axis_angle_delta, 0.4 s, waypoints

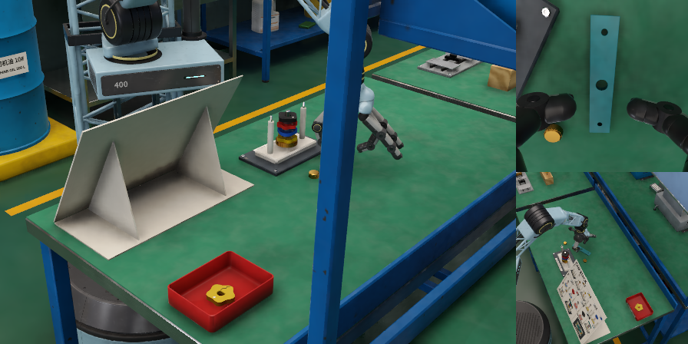R 561 429 897, 1 2 -100, 55 83 2, 48, tips 0 -37 158, 30 124 157, 0 35 161, -30 124 157. Base. Camera 1905 -309 1640, -83 31 -47, 34 94 2

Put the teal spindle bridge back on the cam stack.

position: 0.1 0.2 -3.3; rotation: 0.58 -0.77 0.27 0.1; gripper: 3.8; thumb: 0.0 0.6 -0.1; index: 0.0 0.0 0.0; middle: 0.0 -0.6 -0.1; ring: 0.0 0.0 0.0
base: 0.0 0.0 0.0
